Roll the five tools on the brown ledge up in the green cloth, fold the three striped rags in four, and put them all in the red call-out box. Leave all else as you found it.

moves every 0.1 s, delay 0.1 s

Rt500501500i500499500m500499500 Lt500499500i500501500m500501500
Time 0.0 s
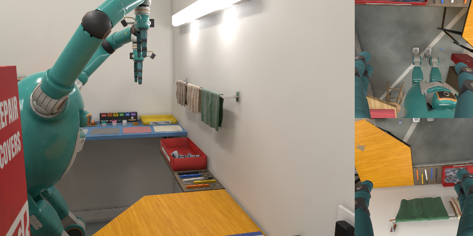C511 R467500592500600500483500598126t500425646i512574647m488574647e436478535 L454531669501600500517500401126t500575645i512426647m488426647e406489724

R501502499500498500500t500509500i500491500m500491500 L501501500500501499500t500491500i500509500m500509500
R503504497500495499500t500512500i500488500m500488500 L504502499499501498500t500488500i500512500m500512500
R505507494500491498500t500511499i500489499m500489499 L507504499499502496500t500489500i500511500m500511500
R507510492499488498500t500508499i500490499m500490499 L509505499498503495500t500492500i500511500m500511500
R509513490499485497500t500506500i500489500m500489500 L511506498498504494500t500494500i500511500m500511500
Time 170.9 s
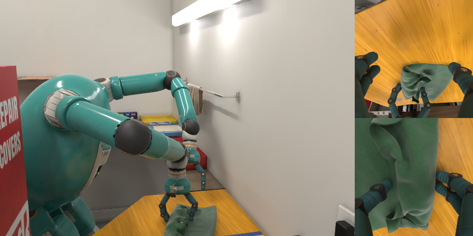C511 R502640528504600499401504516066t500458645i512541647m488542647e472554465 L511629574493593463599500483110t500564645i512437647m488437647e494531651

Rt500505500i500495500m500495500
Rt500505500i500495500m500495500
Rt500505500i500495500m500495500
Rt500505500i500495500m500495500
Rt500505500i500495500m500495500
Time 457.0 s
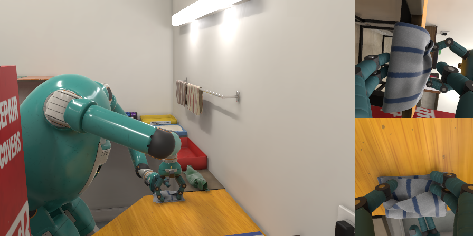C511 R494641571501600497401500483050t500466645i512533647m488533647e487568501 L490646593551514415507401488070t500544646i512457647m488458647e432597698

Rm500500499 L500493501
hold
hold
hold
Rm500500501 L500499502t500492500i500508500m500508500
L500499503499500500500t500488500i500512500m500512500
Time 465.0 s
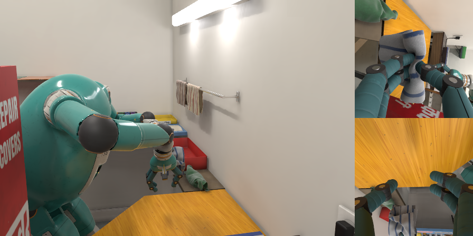C511 R489616539501589545401508486050t500466645i512533647m488533647e453548449 L493604613549547427514413453000t500508646i512493647m488494647e412590707

L500492521
L501491525
L502490527
L503491528
L503492528
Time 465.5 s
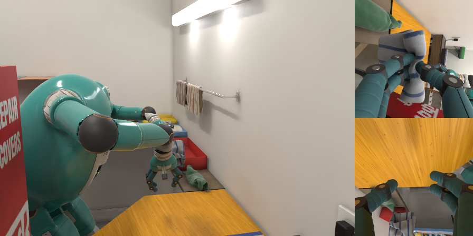C511 R489616539501589545401508486050t500466645i512533647m488533647e453548449 L494599626549547427514413453000t500508646i512493647m488494647e406578713

L503494528
L504496528501500500500
L504497529
L504497530
L505498530
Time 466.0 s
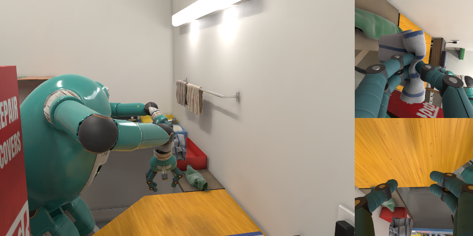C511 R489616539501589545401508486050t500466645i512533647m488533647e453548449 L496597641549548427514413452000t500508646i512493647m488494647e399575714

L506498530501500500500
L506498530
L506498530501500500500t500481490
L508499529501500500500
L509499528501500500500
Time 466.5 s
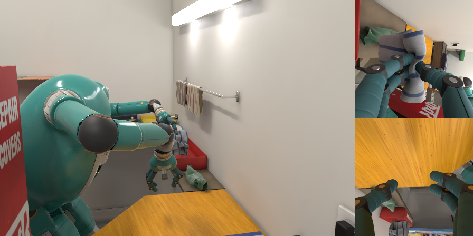C511 R489616539501589545401508486050t500466645i512533647m488533647e453548449 L499595658549549428514414451000t500508646i512493647m488494647e397576713

L510499527501500500500
L512500525501500500500
L514501521502500500500
L516503519504500501500
L517506516504500501500
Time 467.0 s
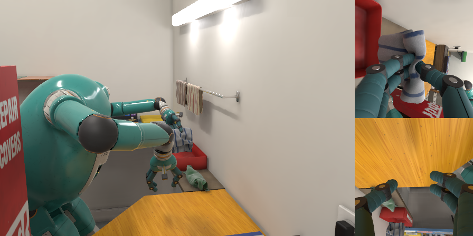C511 R489616539501589545401508486050t500466645i512533647m488533647e453548449 L506596672548551429514415449000t500508646i512493647m488494647e402576714

L518509513504500501500
L515509509504500500500
L511506507
L505503504501499500500
hold
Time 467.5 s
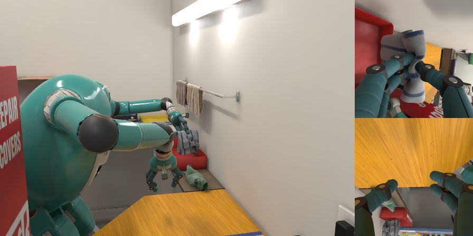C511 R489616539501589545401508486050t500466645i512533647m488533647e453548449 L513599677548555432514418444000t500508646i512493647m488494647e410574715

L500500500
hold
hold
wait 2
L500502498501500500500
L501505497
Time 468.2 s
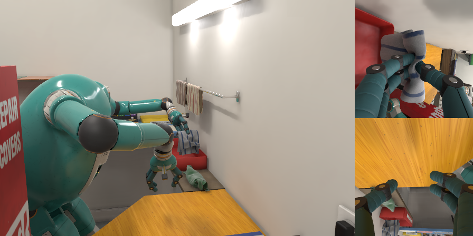C511 R489616539501589545401508486050t500466645i512533647m488533647e453548449 L513599677548556432515419444000t500508646i512493647m488494647e411574715

L502507495502500501500
L502508494502500501500
L502510494503500500500
L502512495503500500500
L502512495503500501500
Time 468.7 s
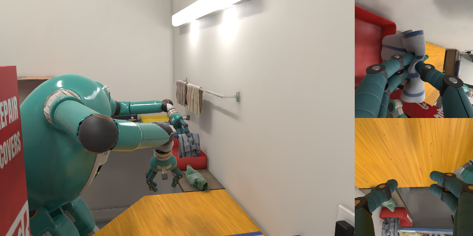C511 R489616539501589545401508486050t500466645i512533647m488533647e453548449 L514603675548559434515421441000t500508646i512493647m488494647e411574715

L501512496503500501500
L500513498503500501500
L500513499503500500500
L500513499503500500500
L500513499
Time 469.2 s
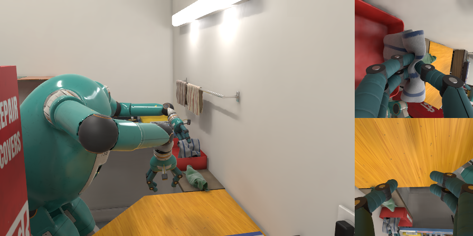C511 R489616539501589545401508486050t500466645i512533647m488533647e453548449 L515610673547563438516425436000t500508646i512493647m488494647e412575714

L500512501501500501500
L500511504
L499509507
L497508510
L497507512
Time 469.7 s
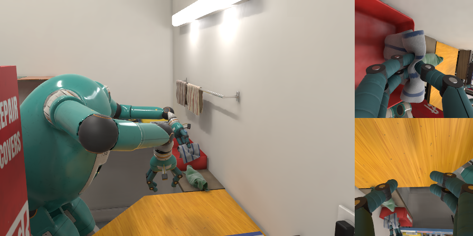C511 R489616539501589545401508486050t500466645i512533647m488533647e453548449 L515617675546564439517426435000t500508646i512493647m488494647e413577714

L497508514499500499500
L498508513
L498508511499500500500
L498508510499500500500
L498508510498500500500
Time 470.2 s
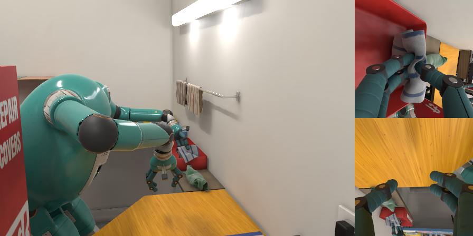C511 R489616539501589545401508486050t500466645i512533647m488533647e453548449 L513621682547563438516425436000t500508646i512493647m488494647e411580713

L498508510
L498509510499500500500
L499509510499500499500
L499509510498500499500
L498508510
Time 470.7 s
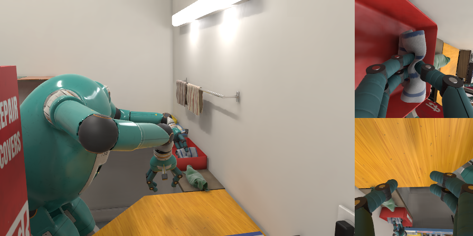C511 R489616539501589545401508486050t500466645i512533647m488533647e453548449 L512626687547561436516423438000t500508646i512493647m488494647e411583711

L498509510499500500500
L498509510498500500500
L498510510
L498509510499500500500
L499509509498500500500
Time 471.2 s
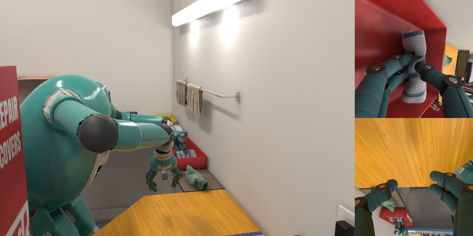C511 R489616539501589545401508486050t500466645i512533647m488533647e453548449 L511630693547559434516421441000t500508646i512493647m488494647e413586710

L499509508
L498508507499499499500
L499506506499500499500
L499505504499500500500
L500502502
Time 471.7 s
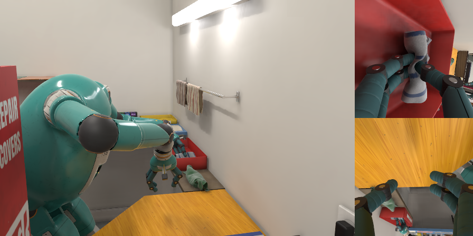C511 R489616539501589545401508486050t500466645i512533647m488533647e453548449 L511635697548556433515419443000t500508646i512493647m488494647e414588708

hold
hold
hold
L500499499501500500500t500484492i500513494m500513494
L500498499502500500500t500495496i500503497m500503497
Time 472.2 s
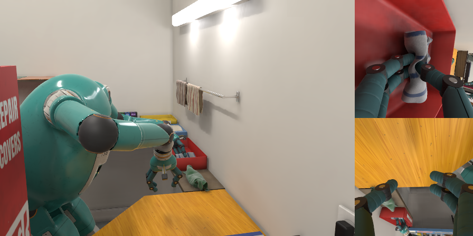C511 R489616539501589545401508486050t500466645i512533647m488533647e453548449 L511635697548556432515419443000t500508646i512493647m488494647e415588708

L500498499503500500500t500507499i500492499m500491499
L500498499503500501500t500512499i500488499m500487499
L500498499503500501500t500513500i500487500m500487500
L500498500503500500500t500507501i500493501m500493501
L500498499502500500500m500497500
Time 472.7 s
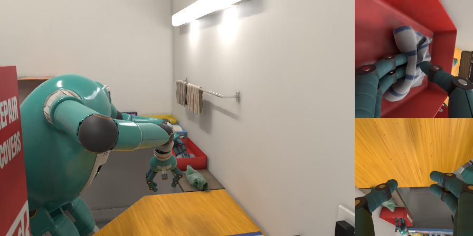C511 R489616539501589545401508486050t500466645i512533647m488533647e453548449 L511634697547560436516422439021t500520645i512482646m488482646e414586709

L500498499502500501500
hold
L500499500501500500500
L500500500m500501500
hold
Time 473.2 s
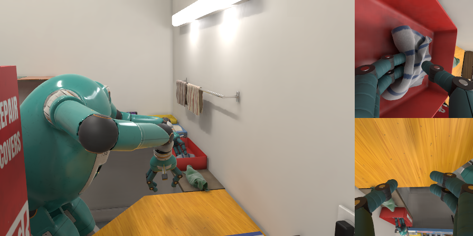C511 R489616539501589545401508486050t500466645i512533647m488533647e453548449 L511633697547562437516424437023t500521646i512480647m488480646e413585710

hold
L500500502
L500500503501500500500
L499499505503500500500
L498499506504500501500
L498499507504500501500
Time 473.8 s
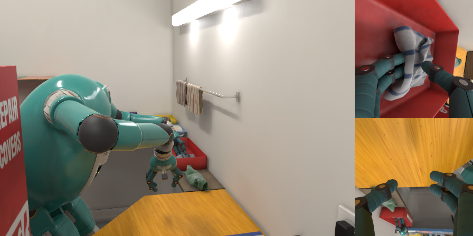C511 R489616539501589545401508486050t500466645i512533647m488533647e453548449 L510633698547564439516426435023t500521646i512480647m488481646e413584710

L498500508504500501500
L498500509505500501500
L497500510505500501500
L496498511505500501500
L496496512505500500500
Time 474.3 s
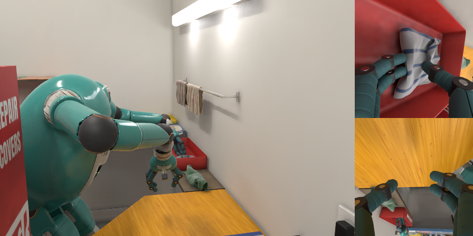C511 R489616539501589545401508486050t500466645i512533647m488533647e453548449 L509633703546570445518432429023t500521646i512480647m488481646e412581712

L497493512504500500500
L496491511504500501500
L496490508504500501500
L496490505504500501500
L496490502504500501500
